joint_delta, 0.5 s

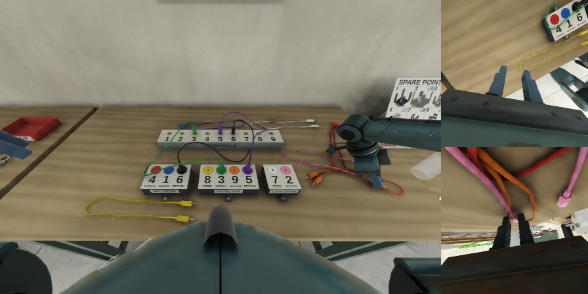R joints 103 64 -127 98 75 -105 -22, 359 -499 21, -39 -58 -72, 82 -57 1, 15. L joints 129 100 -97 118 106 -102 -18, 322 419 211, 25 -22 -94, -66 -75 0, 30. Torso joints 352. Base. Head 0 46. Camera 110 0 431, 70 0 -72, 0 -100 0

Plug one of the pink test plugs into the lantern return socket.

R495500500498498506501513 B500500500 E501500
